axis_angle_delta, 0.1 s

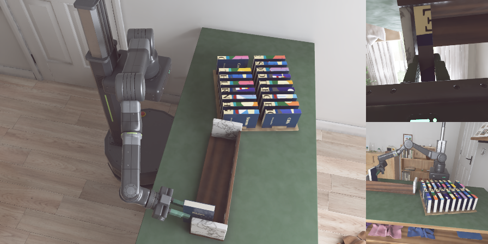R 437 -686 113, 96 1 -28, -1 100 0, 24. Base. Camera 531 -1148 1281, -14 59 -80, 97 23 0

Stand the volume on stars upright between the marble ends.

position: 0.2 -0.7 -0.6; rotation: 0.25 -0.86 -0.45 1.1; gripper: 0.0
base: 0.0 0.0 0.0
